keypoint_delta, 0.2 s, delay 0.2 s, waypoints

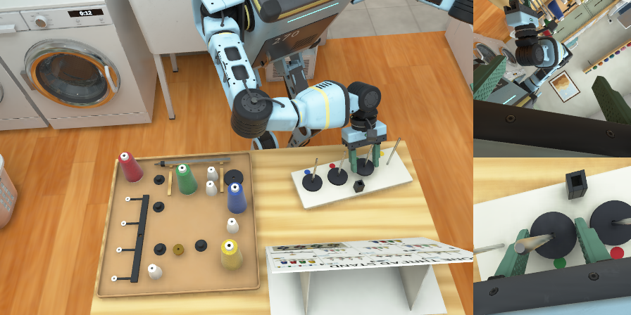R 312 958 603, 12 87 -48, -97 0 -25, 56. L 541 691 645, -91 38 -15, -19 -73 -65, 110. Base. Camera 1008, -5 83 56, 100 6 0

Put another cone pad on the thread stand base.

R500516500491500498509500502 L500499500500501500501501500 B500500500
